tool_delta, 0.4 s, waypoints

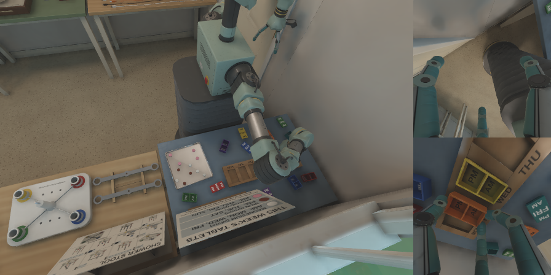R 475 911 391, 9 99 9, -29 -6 96, 54, tips 0 -75 147, 14 6 147, -13 6 147. L 403 664 979, 0 100 0, 30 0 -95, 142, tips 0 82 147, 71 -41 147, -71 -41 147. Base. Camera 959, 7 88 47, 100 -7 0

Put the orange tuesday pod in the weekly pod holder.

R498501508506511500485t500521504i500487497m501487496 L500500500 B500500500
